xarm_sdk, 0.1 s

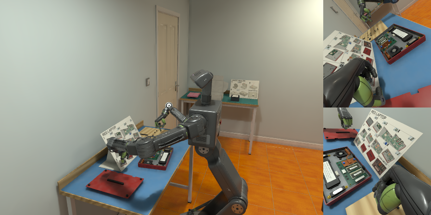R 438 -271 143, -23 30 -93, 79 61 -1, 0, tips 21 44 80, 17 47 124, 6 44 74, -10 40 66, -22 39 60. L 491 233 108, -2 -10 -99, -11 99 -10, 15, tips 16 -23 106, 18 -64 106, 6 -44 74, -10 -41 66, -22 -39 59. Base. Camera -201 1395 877, 34 -90 -29, -94 -35 0
right.set_servo_cartesian([438.3, -271.2, 143.4, -179.7, -22.1, 127.5])
right.set_gripper_position(0)
right.move_thumb(21.4, 44.3, 80.3)
right.move_index(17.3, 47.3, 124.4)
right.move_middle(5.8, 43.9, 74.1)
right.move_ring(-10.0, 40.3, 65.9)
right.move_little(-22.3, 38.9, 60.0)
left.set_servo_cartesian([491.1, 233.4, 107.7, -174.3, -1.8, -173.9])
left.set_gripper_position(135)
left.move_thumb(16.5, -23.4, 106.1)
left.move_index(18.3, -63.7, 106.4)
left.move_middle(5.9, -43.8, 73.9)
left.move_ring(-9.9, -40.6, 65.7)
left.move_little(-21.5, -39.4, 59.1)
base.move(0.0, 0.0, 0.0)

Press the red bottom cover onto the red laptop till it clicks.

right.set_servo_cartesian([438.3, -270.3, 142.8, -179.6, -22.0, 127.4])
right.move_thumb(21.3, 44.4, 80.4)
right.move_index(16.6, 48.5, 125.0)
right.move_ring(-10.0, 40.4, 65.9)
left.set_servo_cartesian([496.0, 285.3, 99.4, -176.3, -1.1, -177.4])
left.set_gripper_position(129)
left.move_thumb(16.7, -26.0, 106.7)
left.move_index(17.3, -68.3, 107.8)
left.move_middle(6.9, -43.8, 74.3)
left.move_ring(-9.9, -39.6, 66.1)
left.move_little(-21.5, -39.4, 60.1)
base.move(0.0, -0.1, 0.0)
